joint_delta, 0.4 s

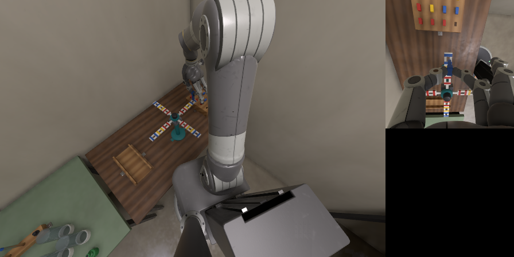R joints 7 17 -1 104 -22 71 125, 551 -79 311, -4 -3 -100, -88 -47 5, 7, tips 0 -16 175, 30 100 175, 0 14 177, -30 94 176. Torso joints 756. Base. Camera 3 133 869, 47 -18 -86, -36 -93 0

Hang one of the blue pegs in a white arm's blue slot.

R500505500499501500499493t500520491i500500500m500470485r500500500 B500500500
